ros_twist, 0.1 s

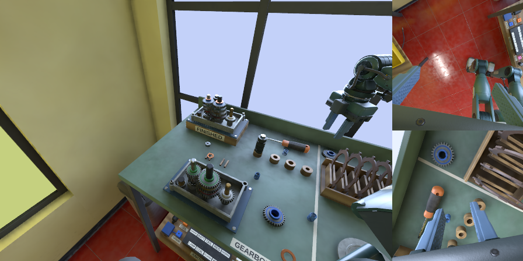R 368 -612 154, 1 1 -100, -98 21 -1, 39. L 320 368 270, -1 0 -100, 0 -100 0, 110. Base. Head -20 38. Camera 110 -30 496, 74 -27 -61, -34 -94 0

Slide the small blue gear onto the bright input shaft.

right_twist: {linear: {x: -0.007, y: -0.165, z: -0.156}, angular: {x: -0.01, y: -0.03, z: 0.20}}
right_gripper: {position: 0.039}
left_twist: {linear: {x: 0.000, y: 0.000, z: 0.000}, angular: {x: 0.00, y: 0.00, z: 0.00}}
left_gripper: {position: 0.110}
cmd_vel: {linear: {x: 0.000, y: 0.000}, angular: {z: 0.00}}
head: {pan: 0.00, tilt: 0.00}
